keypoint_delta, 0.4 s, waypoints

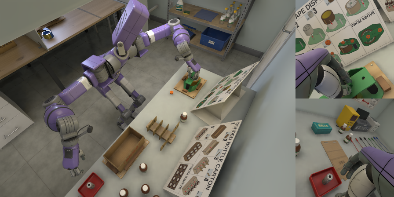R -329 758 185, -1 100 0, -3 0 -100, 40, tips 15 20 125, 23 74 125, 6 74 125, -10 40 66. L 287 833 790, 1 100 -3, -80 3 60, 1, tips 15 -39 124, 23 -54 126, 7 -54 125, -10 -42 56. Base. Camera 935, -3 81 59, 100 3 0

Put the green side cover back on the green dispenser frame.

R500500500t500500500i500500500m500499500r500500500 L500511500503500497496500502t503480491i498511496m498509495r500500500
